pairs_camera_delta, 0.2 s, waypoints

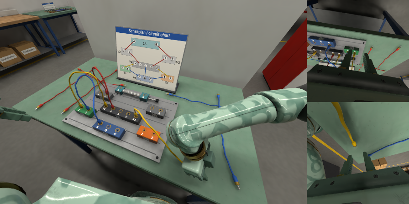R 176 232 373, 47 76 45, 49 -65 58, 32. L -466 49 393, 20 33 92, -89 -33 31, 34. Base. Head 12 47. Camera 502, 0 -68 -74

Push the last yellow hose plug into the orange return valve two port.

R: position x=-1 y=+14 z=+12 rotation rx=-0.2 ry=+0.3 rz=+0.2 | L: position x=+0 y=+0 z=+0 | base forward=+0 left=+0 turn_left=+0.0 | head pan=-0.1 tilt=+0.0
